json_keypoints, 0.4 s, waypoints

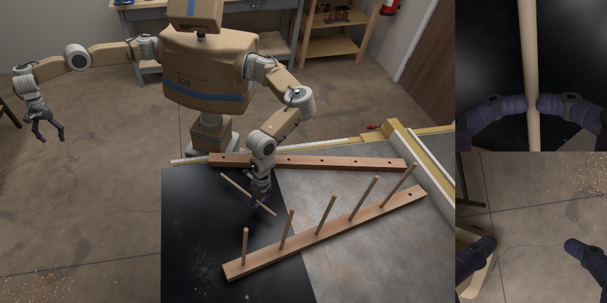R 525 -481 145, 24 17 -96, 32 -94 -9, 65, tips 0 -41 146, 0 41 147. L 464 407 39, 7 5 -100, -91 41 -4, 4, tips 0 12 128, 0 -9 129. Base. Camera 1028 514 987, -61 -25 -75, -36 93 -2
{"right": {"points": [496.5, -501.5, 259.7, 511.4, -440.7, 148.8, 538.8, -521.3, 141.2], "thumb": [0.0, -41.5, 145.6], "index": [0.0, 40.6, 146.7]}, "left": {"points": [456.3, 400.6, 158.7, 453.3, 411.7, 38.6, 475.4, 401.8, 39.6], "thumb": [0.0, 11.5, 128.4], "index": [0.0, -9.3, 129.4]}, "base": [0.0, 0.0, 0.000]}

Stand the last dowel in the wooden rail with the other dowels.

{"right": {"points": [496.8, -500.8, 259.3, 511.5, -439.5, 148.4, 539.3, -521.2, 140.8], "thumb": [0.0, -41.6, 145.6], "index": [0.0, 41.8, 146.6]}, "left": {"points": [452.0, 413.2, 206.7, 474.7, 389.6, 90.8, 493.5, 386.4, 96.8], "thumb": [0.0, -5.4, 116.5], "index": [0.0, 16.0, 109.7]}}
